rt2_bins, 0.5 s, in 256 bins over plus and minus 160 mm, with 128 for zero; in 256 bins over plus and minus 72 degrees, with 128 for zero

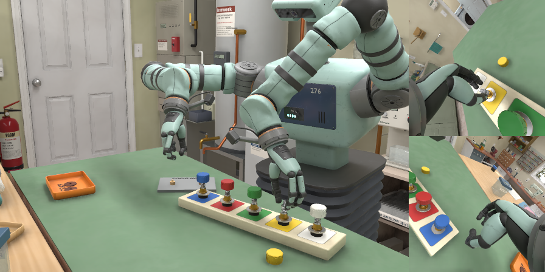R 536 -105 979, -6 17 -98, 96 29 0, 15, tips 14 20 91, 14 59 92, 5 37 62. L 500 171 937, 0 0 -100, -24 -97 0, 20, tips 13 -23 104, 20 -56 106, 5 -56 105. Base. Camera 1191 576 1263, -72 -65 -23, -67 74 0

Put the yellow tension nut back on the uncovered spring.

0 128 128 128 128 128 128 206 128 128 128 128 128 128 128 128 128 154 139 161 128 128 128 128 128 136 128 128 121 128 128 120 128 128 128 128
